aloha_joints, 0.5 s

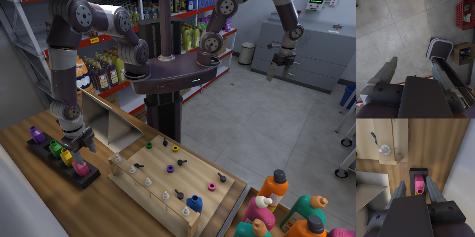R joints 49 32 28 99 -1 20 -92, 300 -466 177, -1 0 -100, 70 -72 0, 56. L joints 60 17 21 106 0 36 -60, 238 498 296, 0 0 -100, 0 -100 0, 94. Torso joints 897. Base. Camera 881 -333 762, -71 30 -64, 39 92 1
[1.049, 0.292, 0.363, 1.856, -0.002, 0.631, -1.048, 1.00, 0.853, 0.565, 0.487, 1.735, -0.021, 0.357, -1.603, 0.59, 0.897, 0.000, 0.000, 0.000]

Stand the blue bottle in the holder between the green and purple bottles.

[1.050, 0.293, 0.362, 1.855, 0.000, 0.632, -1.049, 1.00, 0.458, 0.558, 0.459, 1.708, 0.002, 0.420, -1.614, 0.59, 0.897, 0.000, 0.000, 0.000]
